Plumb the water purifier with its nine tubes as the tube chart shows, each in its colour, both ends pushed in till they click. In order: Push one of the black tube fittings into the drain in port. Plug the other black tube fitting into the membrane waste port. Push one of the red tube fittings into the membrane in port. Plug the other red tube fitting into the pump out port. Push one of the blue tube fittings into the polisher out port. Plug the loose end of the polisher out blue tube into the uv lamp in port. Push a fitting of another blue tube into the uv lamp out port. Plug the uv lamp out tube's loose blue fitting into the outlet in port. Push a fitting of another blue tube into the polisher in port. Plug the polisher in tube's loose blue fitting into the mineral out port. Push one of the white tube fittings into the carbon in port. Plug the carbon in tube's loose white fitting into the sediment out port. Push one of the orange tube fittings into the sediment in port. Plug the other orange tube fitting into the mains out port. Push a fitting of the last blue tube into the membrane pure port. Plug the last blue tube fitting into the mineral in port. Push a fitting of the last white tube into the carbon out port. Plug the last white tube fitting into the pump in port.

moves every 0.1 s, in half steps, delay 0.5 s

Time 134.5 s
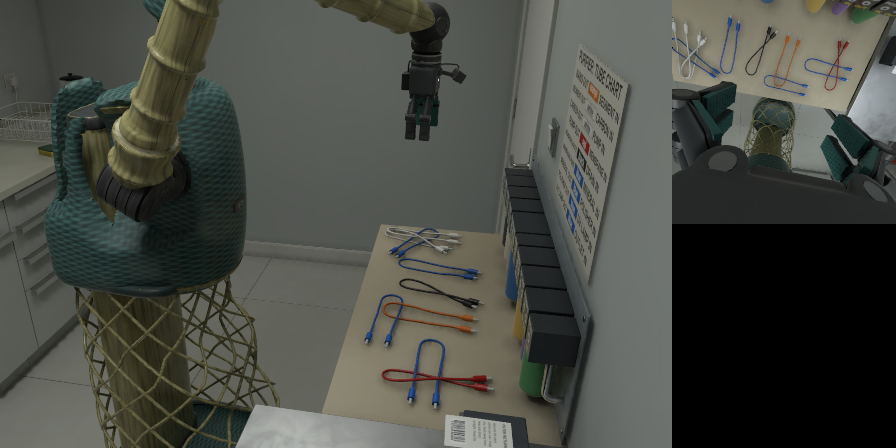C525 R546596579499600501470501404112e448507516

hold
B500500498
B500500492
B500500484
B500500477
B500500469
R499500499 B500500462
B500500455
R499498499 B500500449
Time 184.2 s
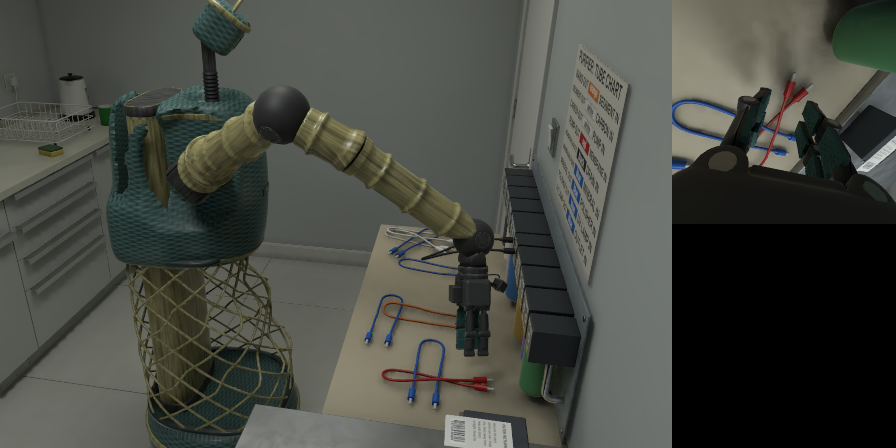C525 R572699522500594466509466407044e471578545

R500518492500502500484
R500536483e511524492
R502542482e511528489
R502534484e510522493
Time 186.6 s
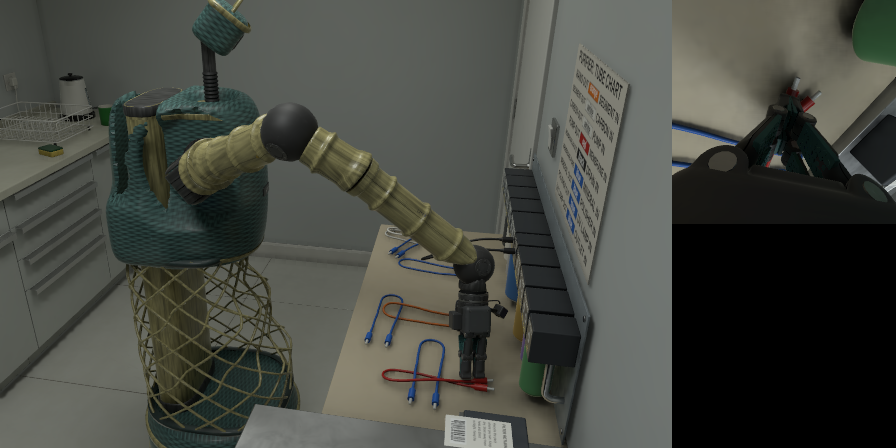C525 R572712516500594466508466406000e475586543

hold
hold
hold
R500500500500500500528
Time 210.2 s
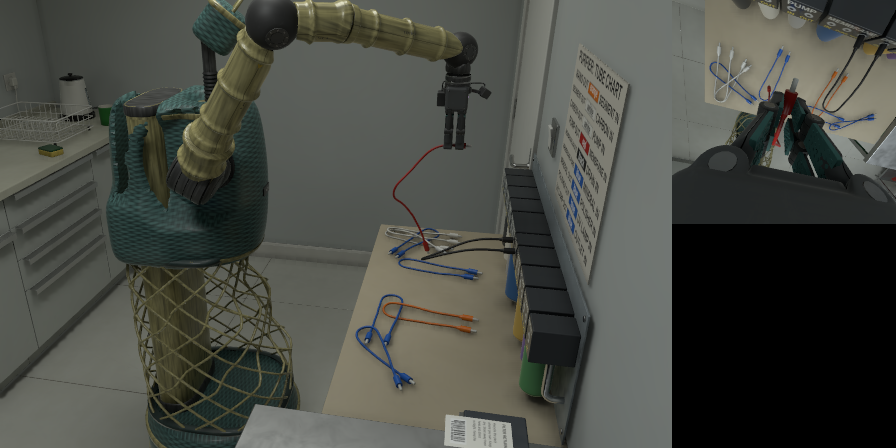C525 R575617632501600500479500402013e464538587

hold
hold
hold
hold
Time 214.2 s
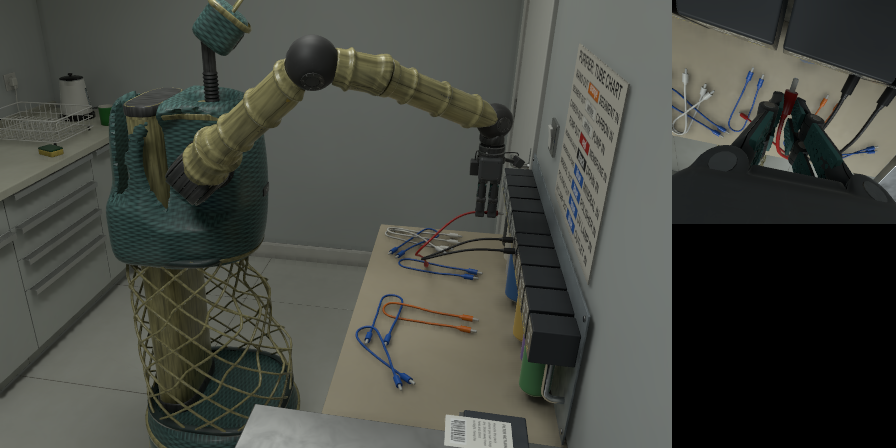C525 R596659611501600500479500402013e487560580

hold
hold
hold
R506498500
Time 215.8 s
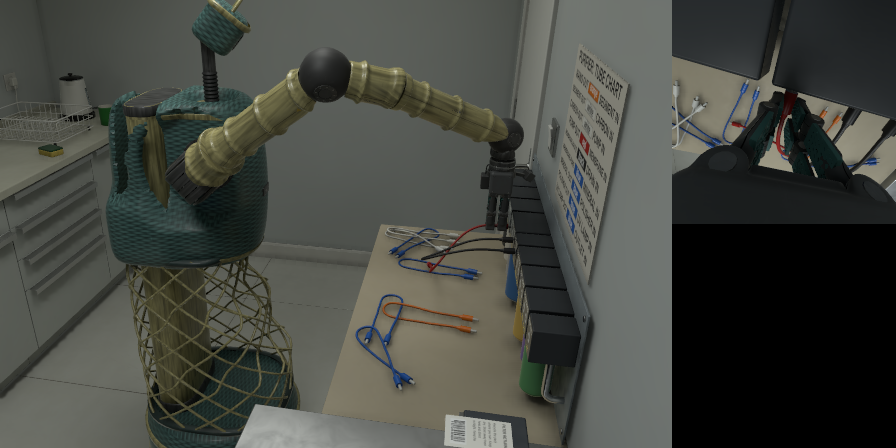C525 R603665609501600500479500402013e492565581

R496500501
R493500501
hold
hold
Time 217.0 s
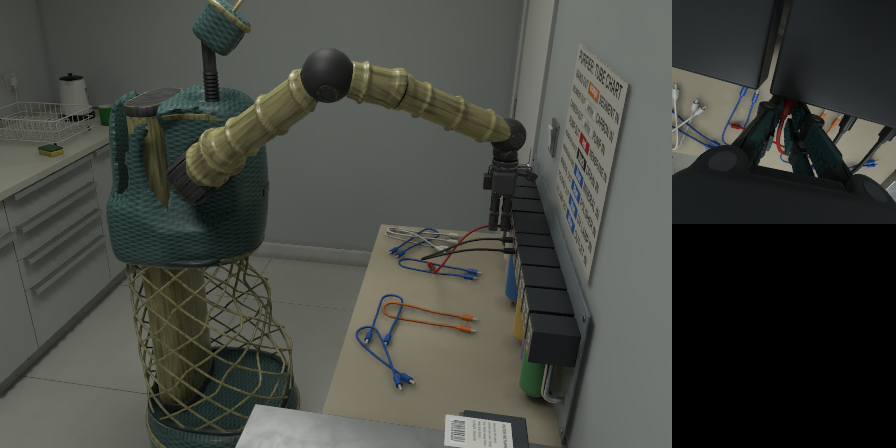C525 R604665609502600500479500402013e493565582

R499498501500500500516
hold
hold
R500500500
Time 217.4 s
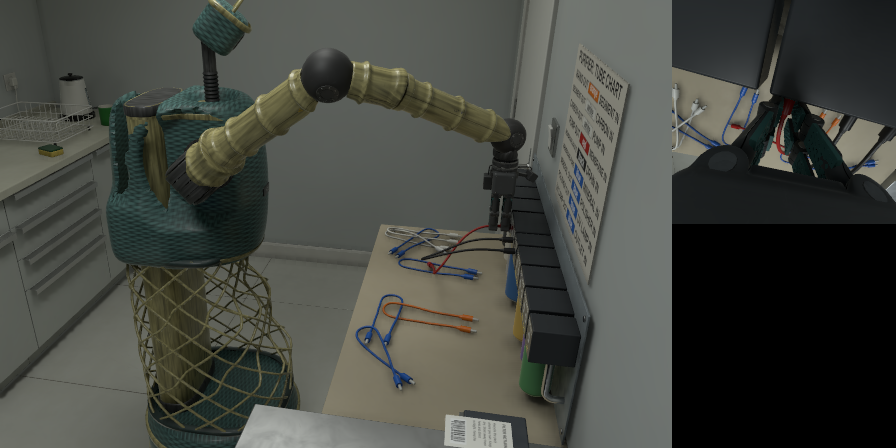C525 R604665609502600500479500402013e493565582

R497494500
R490470501
R482448507500498500500
R474450517500490500500
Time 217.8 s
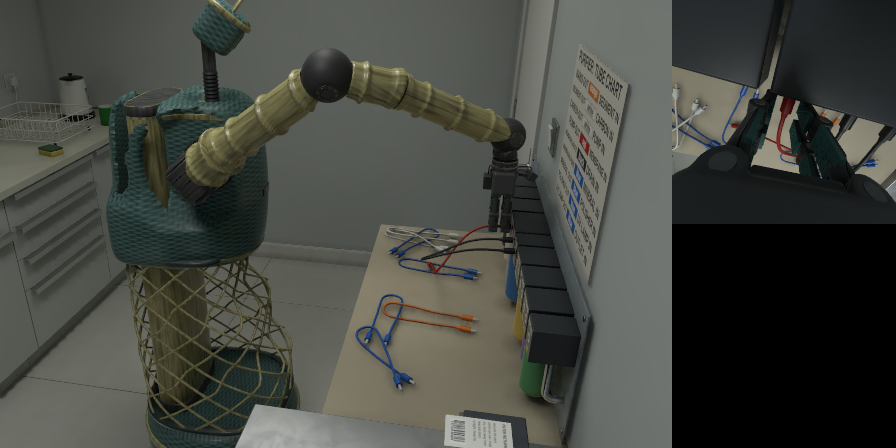C525 R604665609502600500479500402029e493565582

R471470522500478503515
R471500528500462508500e496504487
R470524535500450511500e507518485
R468538539500446511500e511520489
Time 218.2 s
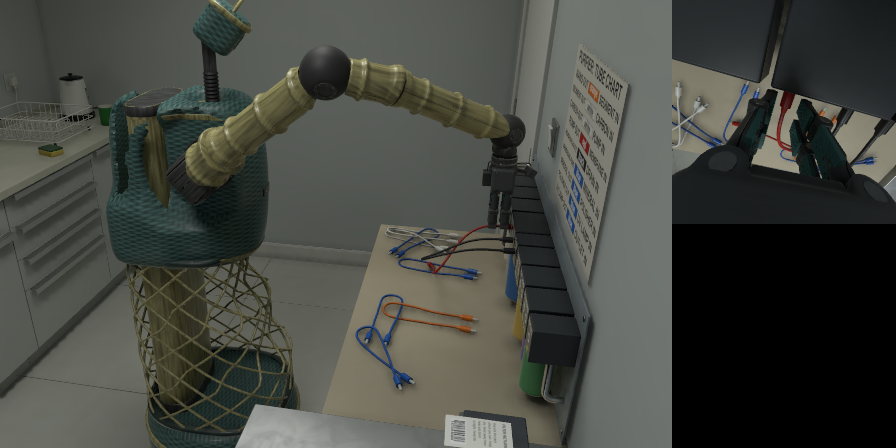C525 R603661609502600500479500402029e492564582

R464542541498444510500e511518494
R464542543497442508500e513516499
R464544543496442510500e516516502
R466546542496444510500
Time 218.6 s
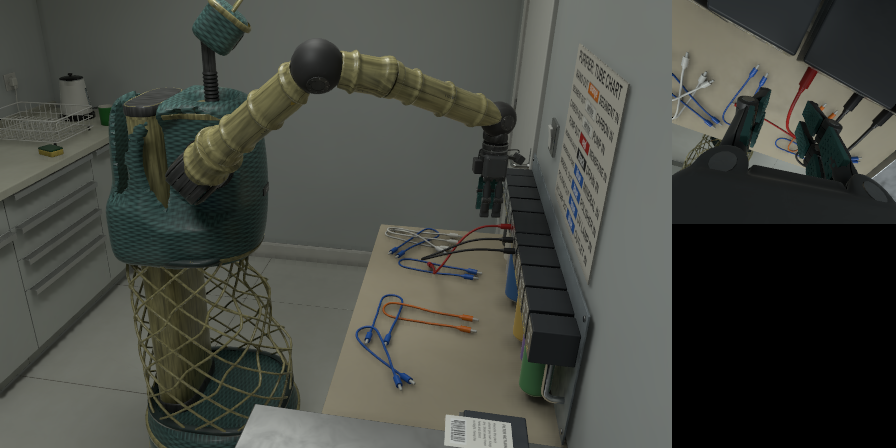C525 R595658615497600500506500400044e488562579

R466546539494444508500
R464544541494444508500
R464542541493444507500e517510512
R466544542491444506500e515510513
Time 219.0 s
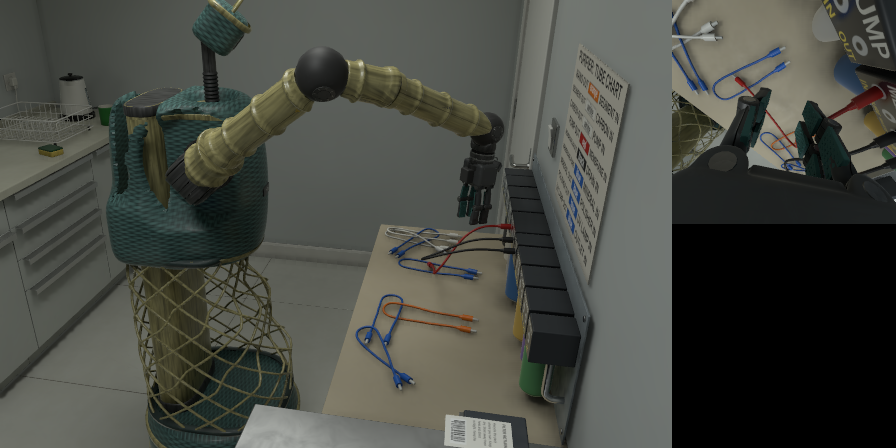C525 R588666623492600496544499410044e490564579

R466544542493444504500
R466544542493444504500
R466542539491444503500
R471546534491446503500e517508520
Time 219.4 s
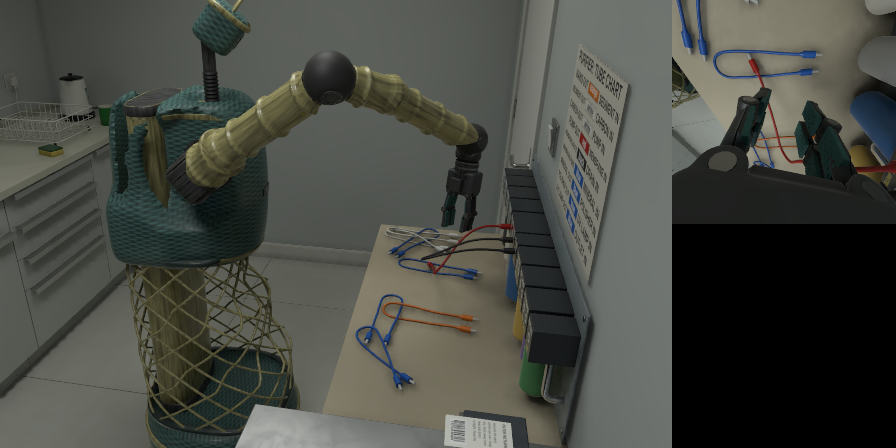C525 R580677633490598486581500441044e495567582

R474548525491454503500e517512514
R484550510496474501500e517516509
R492546500e514518503
R496528499e508512500
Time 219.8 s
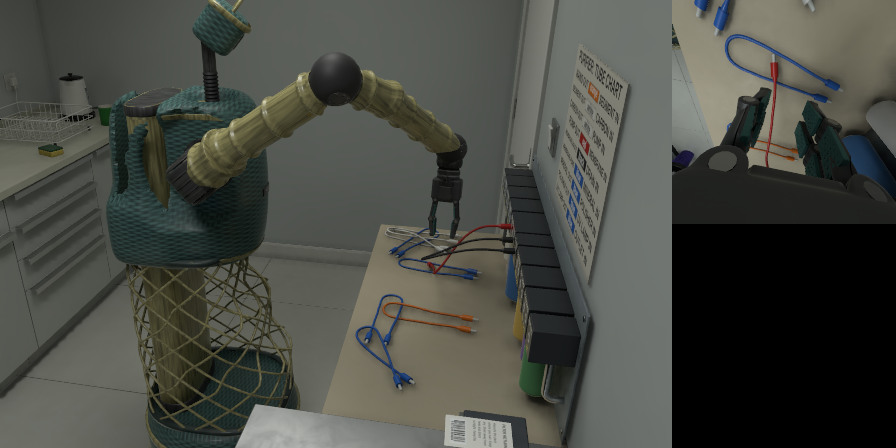C525 R573686641495597477597500476044e497568585

Re501504499
hold
R500498500
R500504497500500500484
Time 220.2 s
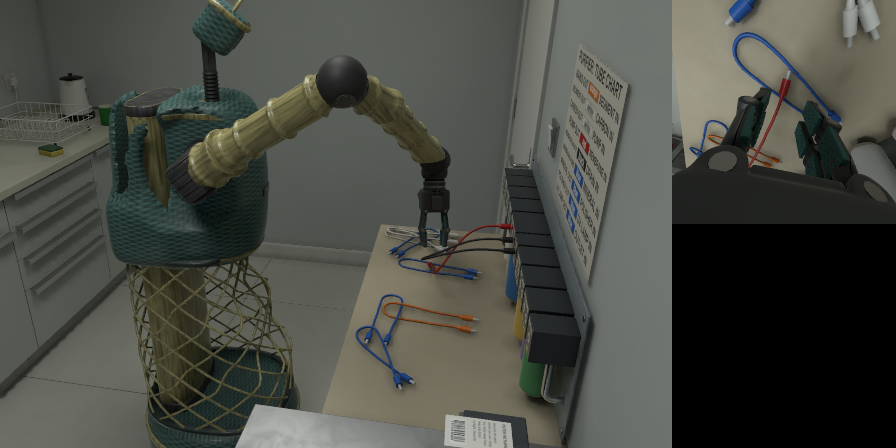C525 R568698645501596472600500503044e502571589

R499520493
R496534487501498499500
R497536486
R500532489
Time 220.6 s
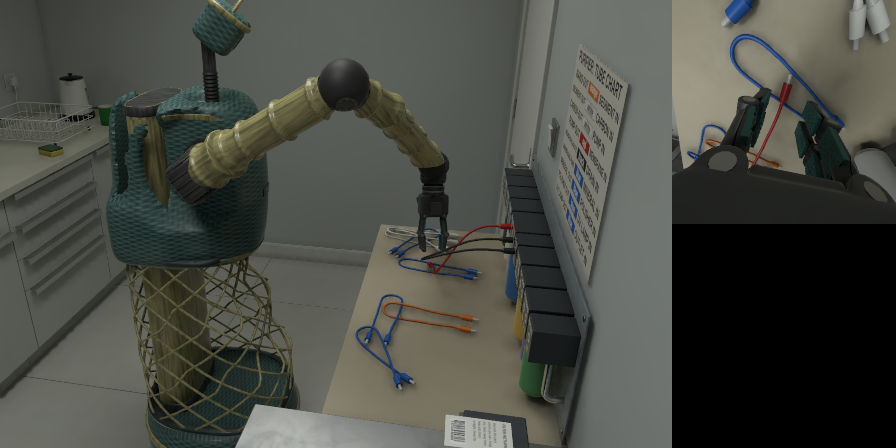C525 R568699645501596472600500503044e502572589

R499526493e509516494
R500522494e509516494
R500520494
R499518496
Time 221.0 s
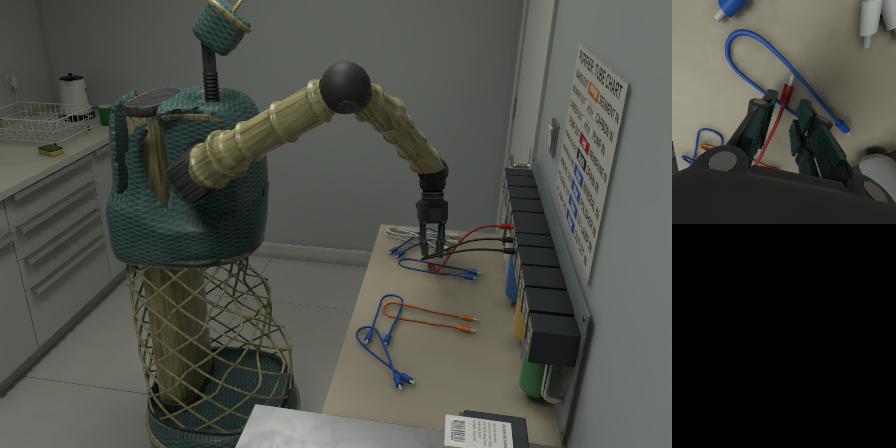C525 R568704643501596473600500504028e503574588

R499510499
hold
R500498500500500500472
hold
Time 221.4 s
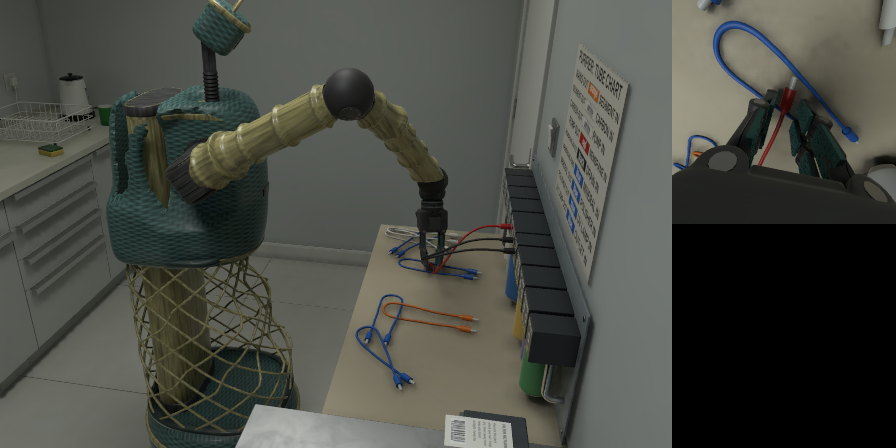C525 R568710641501596473600500504028e505577587

hold
hold
hold
hold
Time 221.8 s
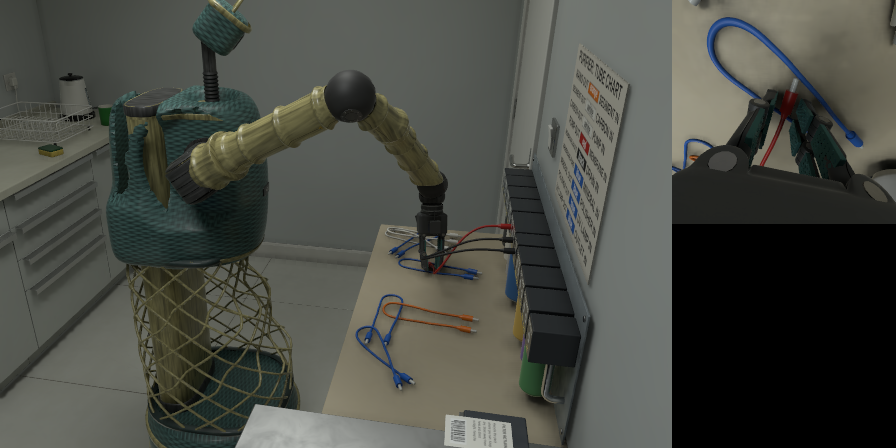C525 R568712641501596473600500503028e506578588

R500476500
R501452499500504500500
R504434499503522500500e475476483
R509428494508542500500
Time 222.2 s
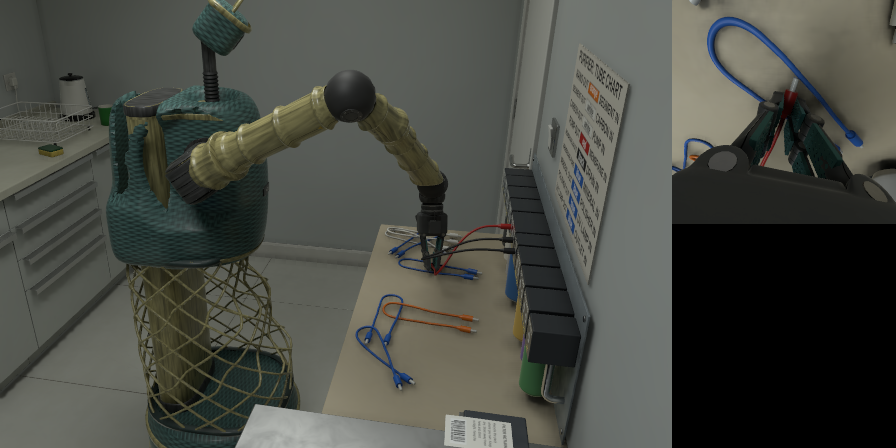C525 R568711641501596473600500503013e506578587

R513426490510552499500
R513422493510556499500
R511420494510556496500e471474481
R513422493509554494500e469474480
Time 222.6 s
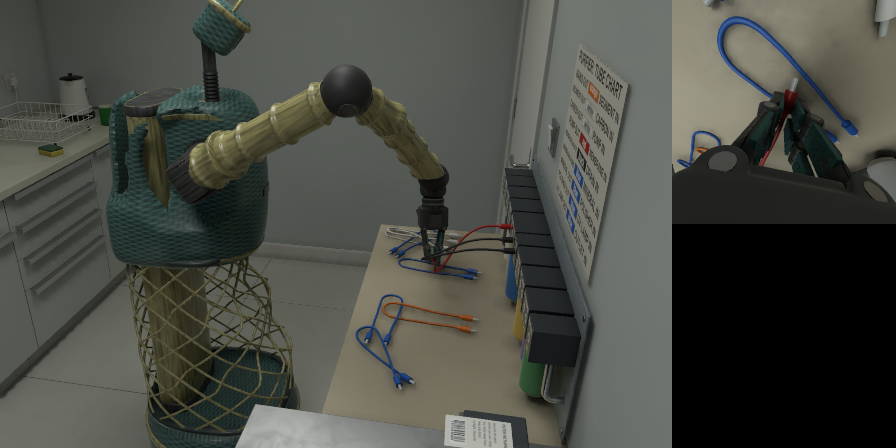C525 R568705641501596473600499500013e503575587

R513426490509554494500e468472487
R513424490509556494500e466470491
R513424493507556493500e466466494
R514424492506554492500e466464500
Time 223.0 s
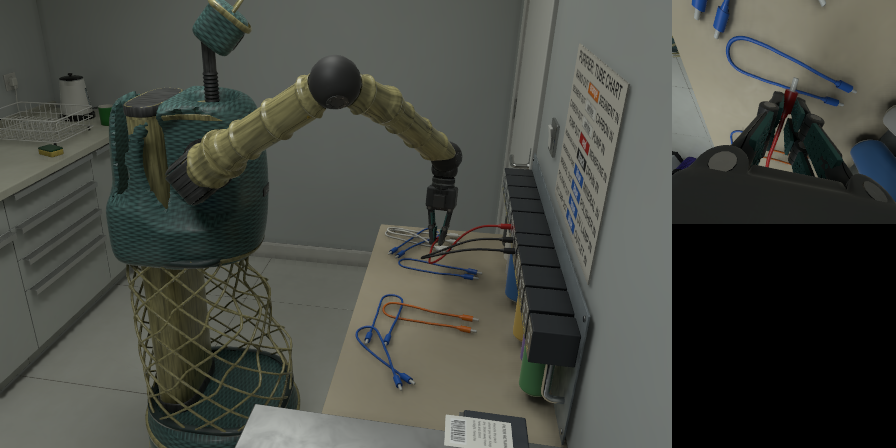C525 R571688639493598482592500461013e497569583

R520430489506554492500e470468504
R527438485506554492500e474472508
R538448479504554490500e484478513
R546458475502554490500e493482515
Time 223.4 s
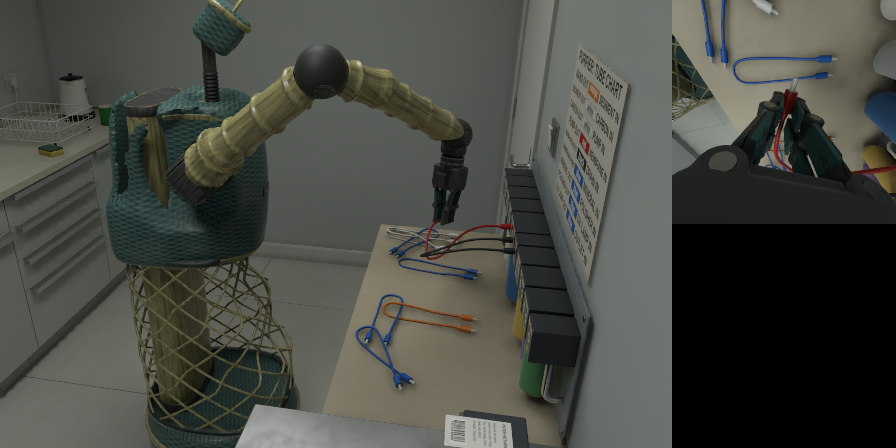C525 R574671637492599492568500427013e489563579

R554472470500554489500e503488523
R560486470500552489500e510494527
R557504472500544492500e519502526
R548520478499534493500e524510522
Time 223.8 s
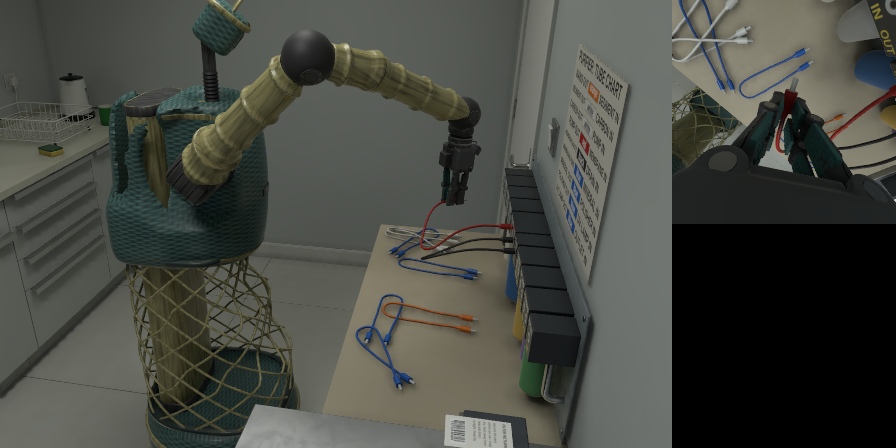C525 R579656634496600499532500405013e483556580

R538540482499518496500
R528552489
R520552495499500499500
R513546499
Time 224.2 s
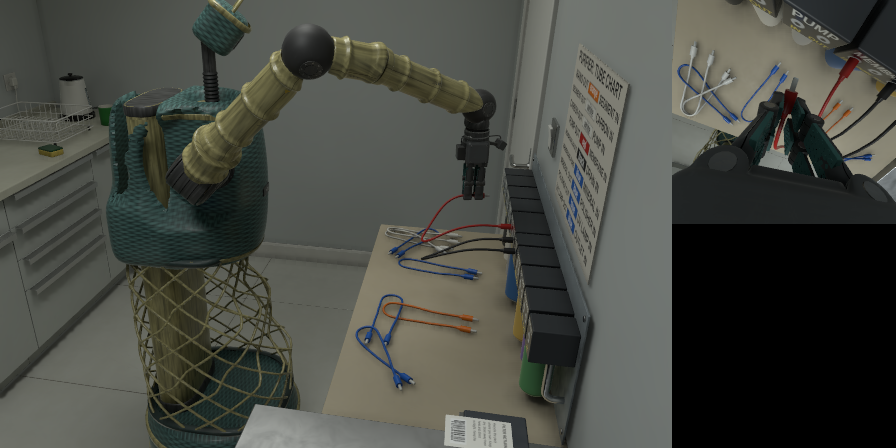C525 R591651627503600500492500400013e483553584

R506524500
R501508501
hold
hold
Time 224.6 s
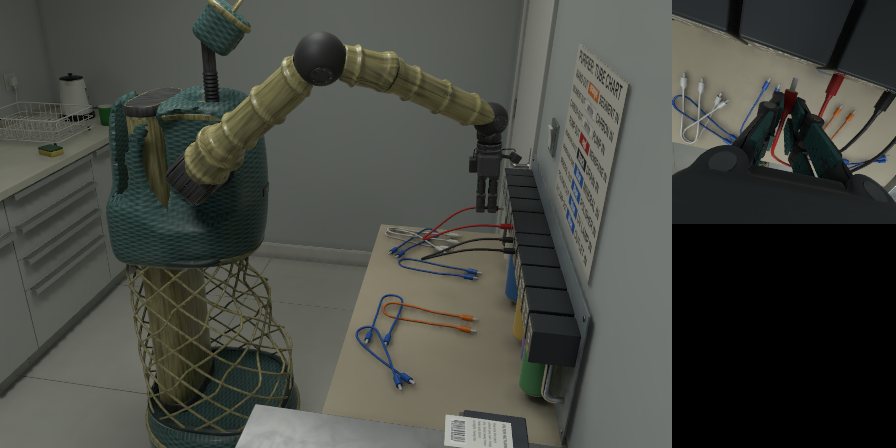C525 R599660624505600499480500402013e489557587

hold
R506498497
R510498496
R513498496
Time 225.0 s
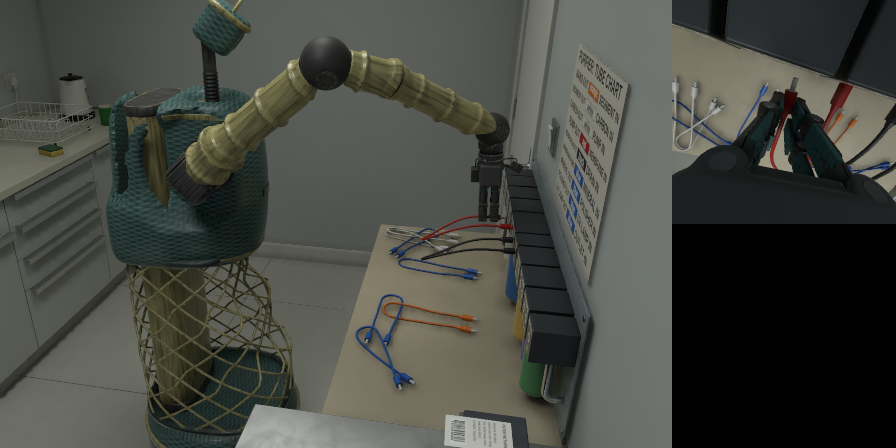C525 R600665624506600499480500402013e492560588

R513498499
R511500500
R513500499
R518498496
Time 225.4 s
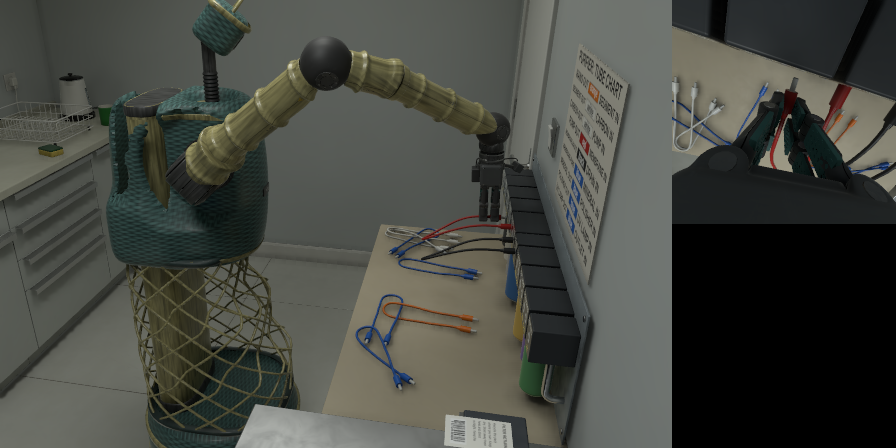C525 R601665623505600499481500402013e493561588

R524498496e513516499
R528498495
R535498493
R531500495
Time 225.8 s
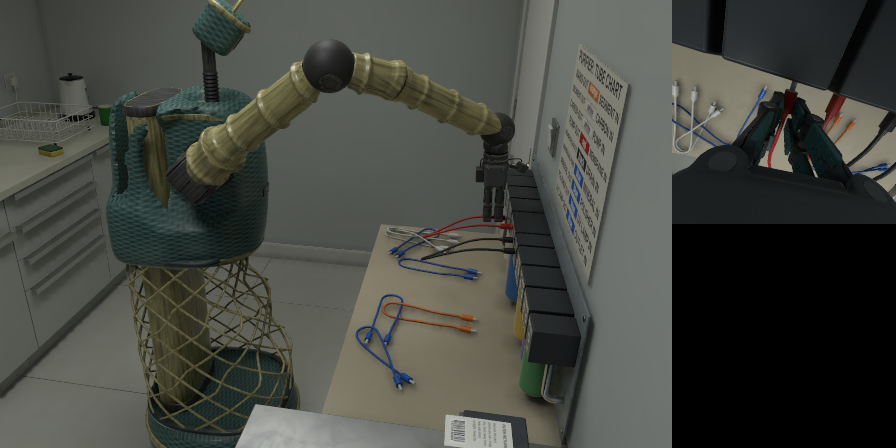C525 R604665623505600499480500402013e494562589

R526500495
R510500499
R496500501
R493500501
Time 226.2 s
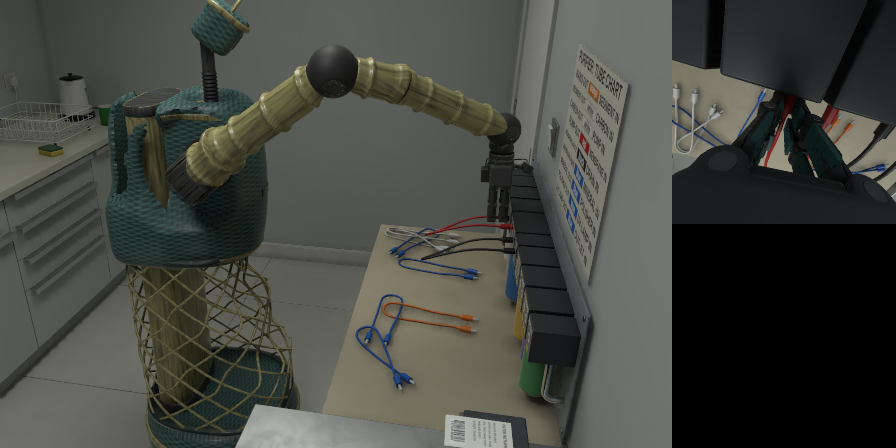C525 R606665622503600499481500402013e497565589

R493498501
hold
hold
R499498501500500500500
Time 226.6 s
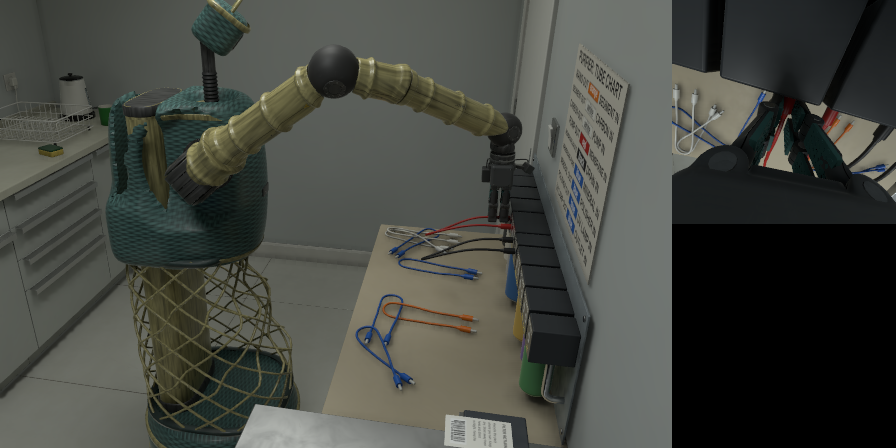C525 R607665622505600499480500402013e496564590

hold
hold
hold
R500500500
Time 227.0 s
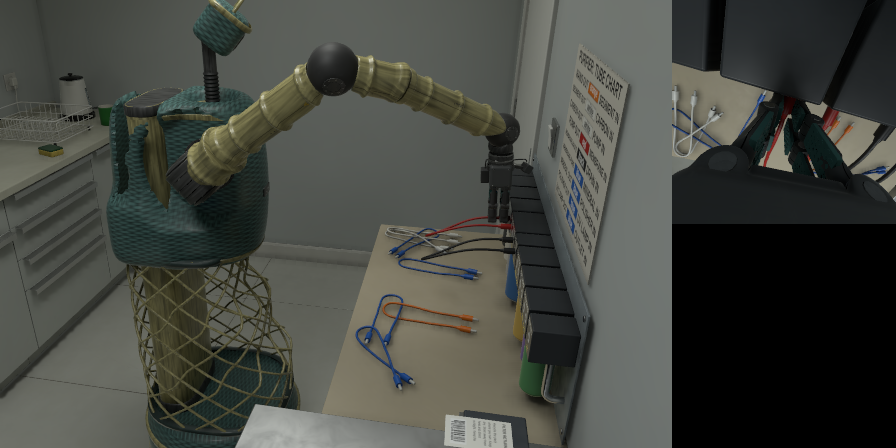C525 R606665622506600499480500402013e496563589

hold
hold
hold
R500500500500500500516
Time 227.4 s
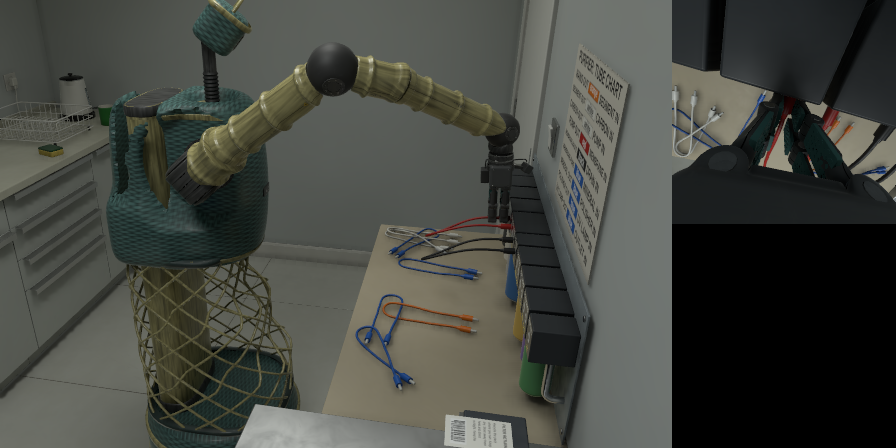C525 R606665622506600499480500402013e496564589

hold
hold
R499498501
R496492501
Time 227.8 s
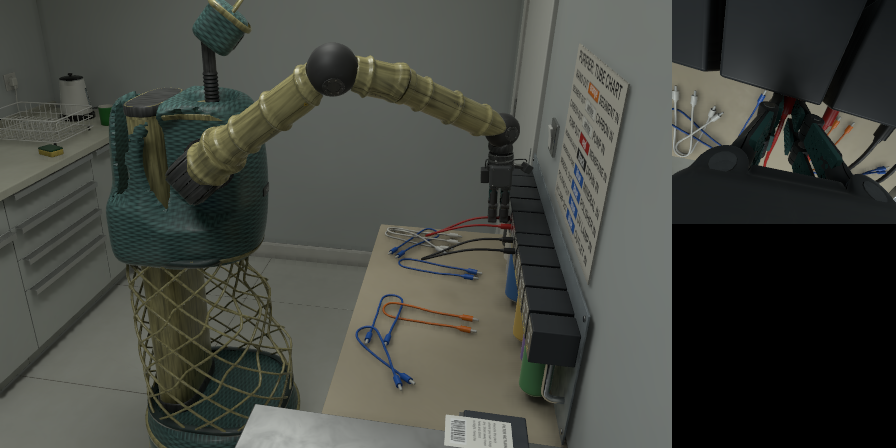C525 R606665622506600499480500402013e496564589

R489468503
R477444505500500500515
R455434514500502500500
R430442520e444450488
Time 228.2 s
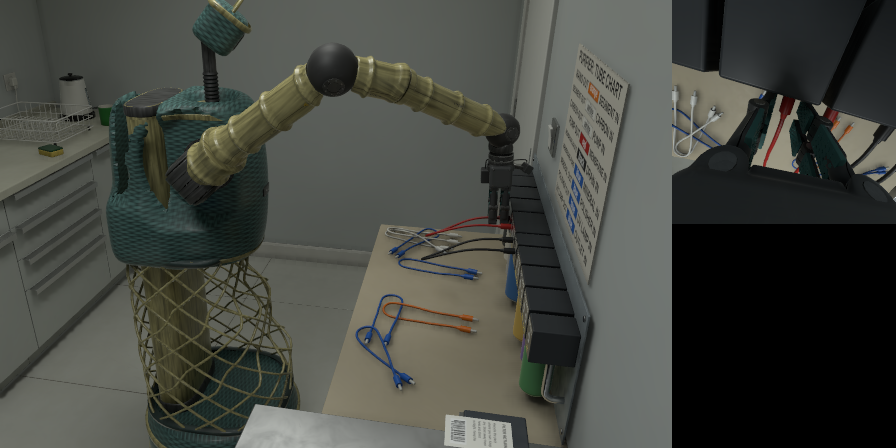C525 R607665622506600499480500402029e496564589

R412464524500502503500e438452482
R402486526501504504500
R399496526501504504500
R399498528501504504500e438460491
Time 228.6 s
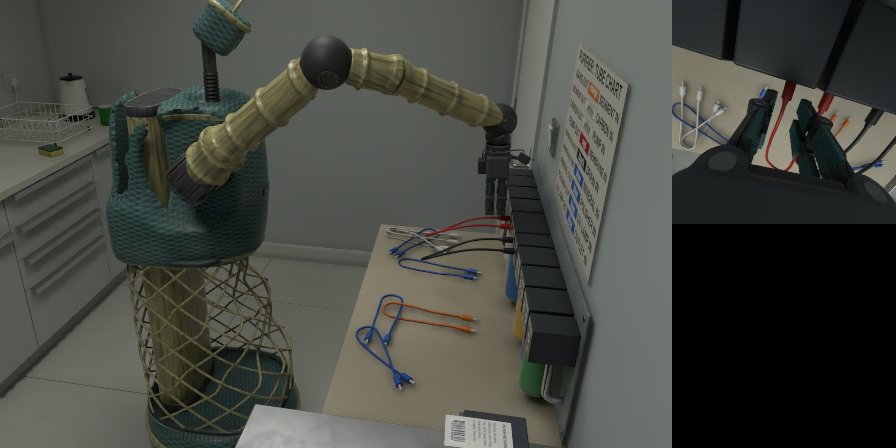C525 R601655623506600499480500402040e489557589

R396498528501504504500e439464489
R398502527501504504500e441466491
R401512527501504504500e448470495
R408530526501506504500e460478500
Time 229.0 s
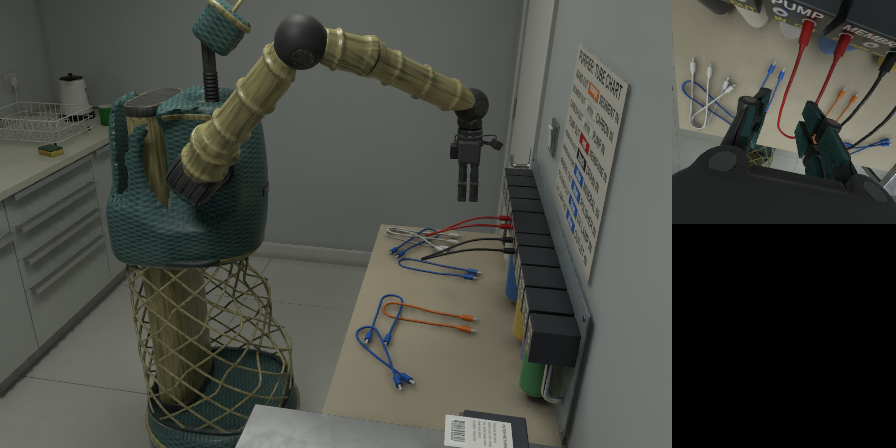C525 R581650629505600499478500403044e475546587

R425556523501506504500e484490504
R446580516501504504500e511504509
R470596510501504504500e538516513
R489602506501504504500e555524516
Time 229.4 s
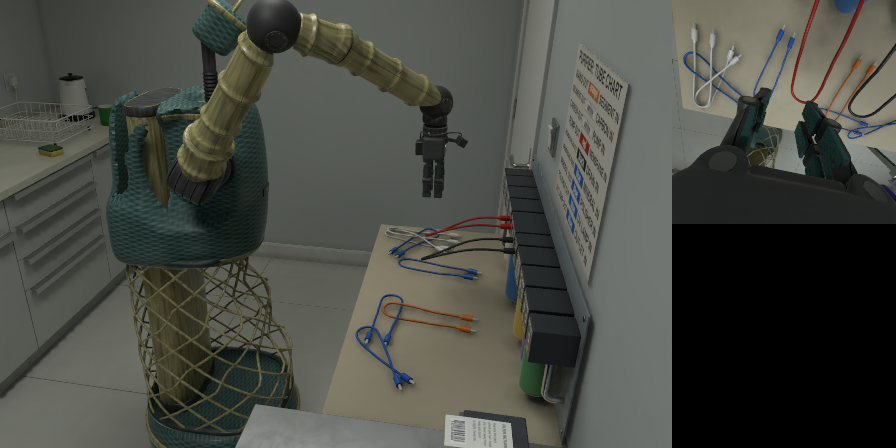C525 R558651635503600499475500403044e462538585

R497604506501504504500e565530518
R503602503500504503500e568536521
R517596500501504501500
R533584496501504501500
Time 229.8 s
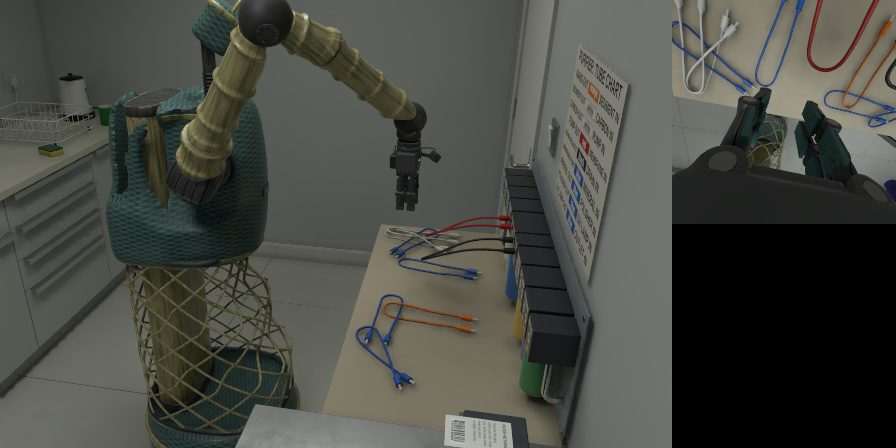C525 R546667639501600500471500404044e463538587

R547564491
R560544489e550544499
R567526488e541542493
R572516485e537540495
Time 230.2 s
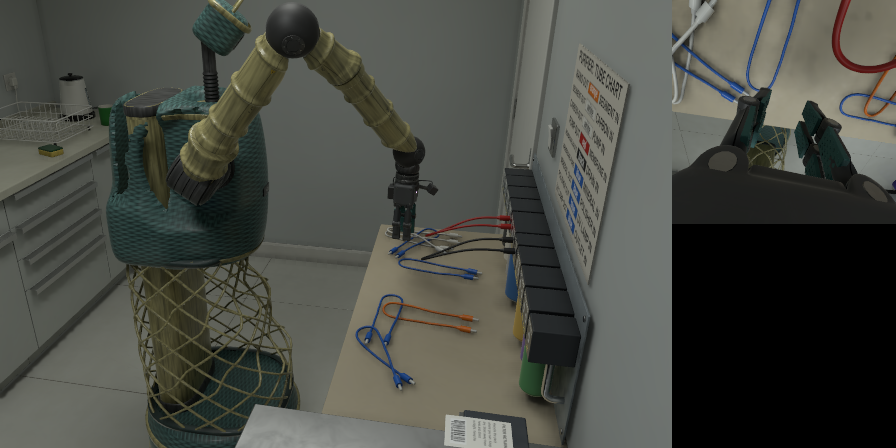C525 R546687639498600500468499405044e474543591

R575512485e535538496
R575510485e534538498
R572510485e533540499
R571510487e533540499
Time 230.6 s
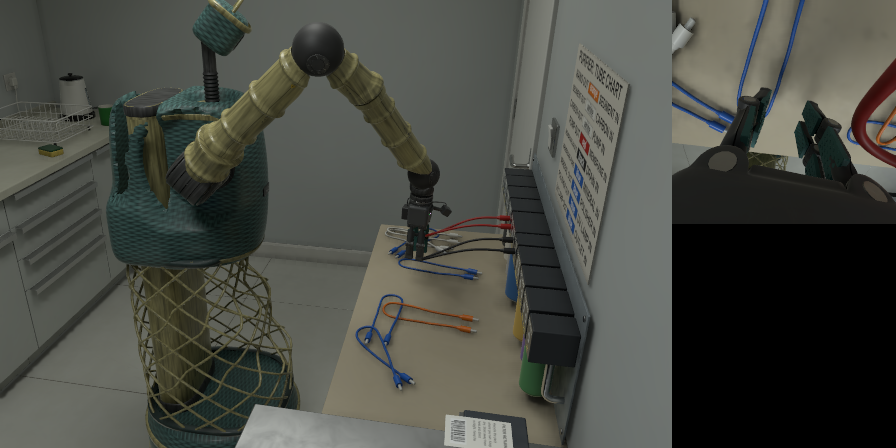C525 R558700637497600501467500406044e488553593

R562508489e528534500
R550506491
R526504495
hold
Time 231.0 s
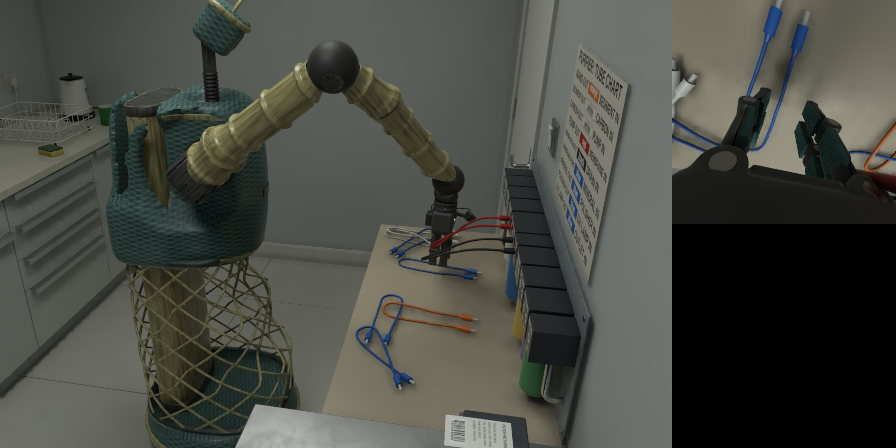C525 R574703634497600501467500406044e496563591

R500498500
hold
R501502499499500499484
R507516496
